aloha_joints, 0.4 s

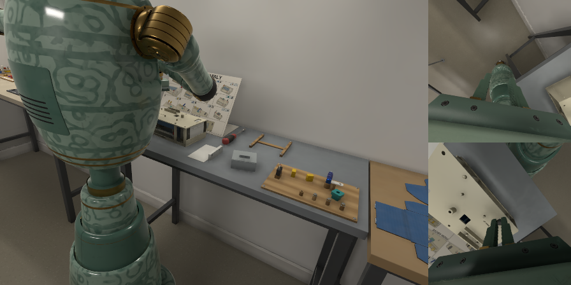R joints 58 -3 -73 94 107 -139 -100, 343 77 996, 0 -2 -100, -86 52 -1, 9. L joints 99 98 -113 138 104 -94 108, 254 388 1023, 0 0 -100, 61 -79 0, 38. Torso joints 428. Base. Camera -461 -666 1332, 80 43 -42, 50 -86 7
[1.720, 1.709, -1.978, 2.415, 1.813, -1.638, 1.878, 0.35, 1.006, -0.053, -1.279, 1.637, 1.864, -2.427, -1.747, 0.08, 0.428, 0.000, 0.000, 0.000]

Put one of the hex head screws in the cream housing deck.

[1.720, 1.707, -1.978, 2.415, 1.813, -1.637, 1.879, 0.35, 0.974, -0.185, -1.262, 1.452, 1.717, -2.346, -2.066, 0.00, 0.428, 0.000, 0.000, 0.000]
